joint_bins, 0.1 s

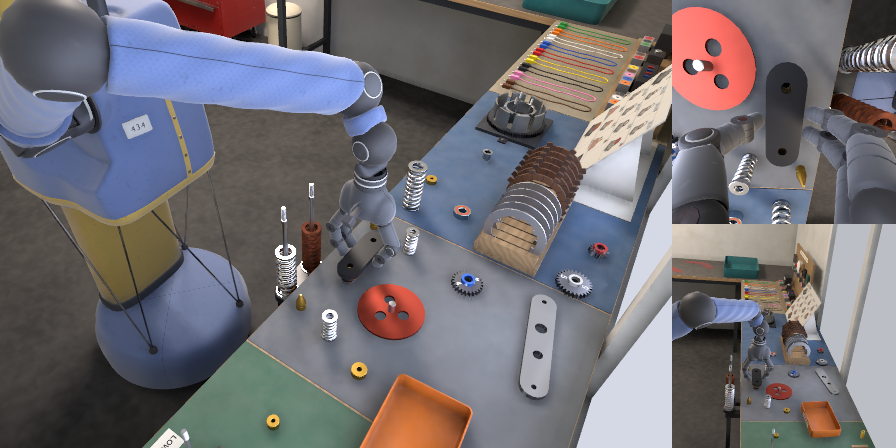R joints 128 16 -123 99 -64 32 -9, 768 -24 49, 0 0 -100, -100 3 0, 52, tips 0 -38 176, 15 37 178, -15 37 178. Torso joints 459. Base. Camera 1088 -664 782, -38 63 -68, 84 54 3

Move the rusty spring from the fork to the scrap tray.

128 128 128 128 128 128 128 97 128 128 128 128 128 128 128 128 128 128 128 128 128
